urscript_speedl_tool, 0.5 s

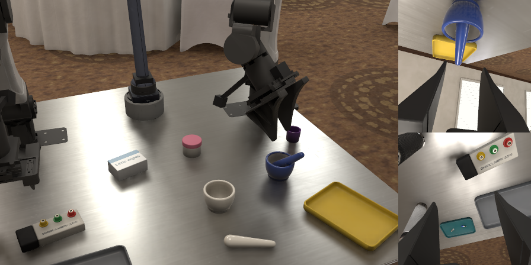R -299 455 556, 4 100 -5, 96 -2 28, 75. L 165 480 772, 53 72 -45, 68 -3 74, 46. Camera 581, 1 53 85, 100 -1 0

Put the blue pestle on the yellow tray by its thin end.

speedl(in_tool([0.000, 0.000, 0.000, 0.00, 0.00, 0.00]), a=5) # right
rq_move(0) # right
speedl(in_tool([-0.008, -0.007, 0.007, 0.02, -0.05, -0.01]), a=5) # left
rq_move(99) # left
